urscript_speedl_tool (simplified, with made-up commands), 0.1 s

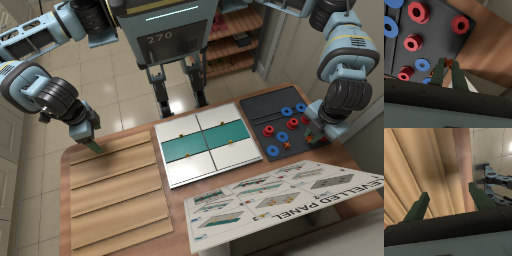R -350 595 321, 1 100 -2, -30 2 95, 81. L 337 637 321, -1 100 -1, 48 -1 -87, 16. Base. Camera 701, -6 86 50, 100 7 0

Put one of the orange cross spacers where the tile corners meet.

right: speedl(in_tool([0.000, 0.000, 0.000, 0.00, 0.00, 0.00]), a=5)
right: rq_move(66)
left: speedl(in_tool([-0.208, -0.114, -0.015, -0.01, 0.01, -0.42]), a=5)
left: rq_move(254)
set_base([0.000, 0.000, 0.00])
